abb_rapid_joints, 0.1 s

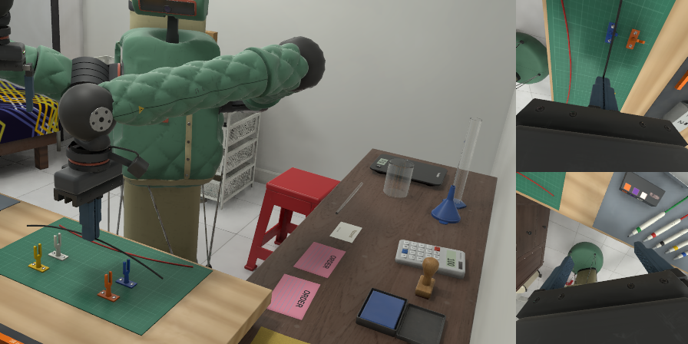R joints 147 68 -122 120 -62 99 -131, 572 -389 1069, 0 0 -100, 0 -100 0, 110. L joints 112 2 -108 67 117 -84 112, 862 -198 937, 0 0 -100, 78 -62 0, 1. Torso joints 446. Camera 1699 -147 1394, -90 24 -37, 22 97 10
T_ROB_R: MoveAbsJ [147.3,67.5,-121.7,119.9,-62.2,99.4,-131.2], vmax, fine, tool0;
T_ROB_R: g_MoveTo 110.0;
T_ROB_L: MoveAbsJ [112.0,1.8,-107.7,67.0,116.7,-83.6,112.0], vmax, fine, tool0;
T_ROB_L: g_MoveTo 0.8;
Set_torso [446.2];

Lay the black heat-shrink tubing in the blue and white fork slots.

T_ROB_L: g_MoveTo 0.4;
